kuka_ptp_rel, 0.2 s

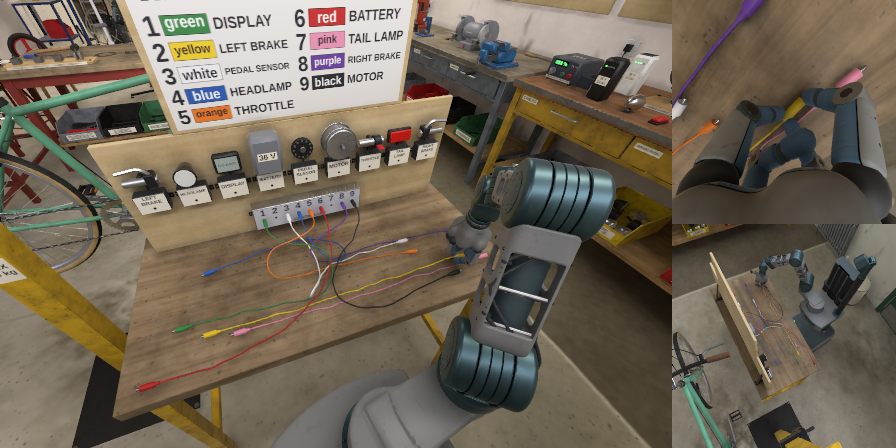R joints 89 -41 19 111 -5 44 143, 334 -444 24, 11 -4 -99, -98 14 -12, 4, tips 0 -11 158, 45 0 157, 0 11 157, 23 0 98. Torso joints 494. Base. Head -27 43. Camera 13 125 671, 64 -33 -69, -46 -89 0

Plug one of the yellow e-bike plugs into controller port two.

PTP_REL {A1 -0.53, A2 -1.98, A3 -3.12, A4 2.72, A5 3.94, A6 -1.69, A7 -0.02}
GRIP(0.0)
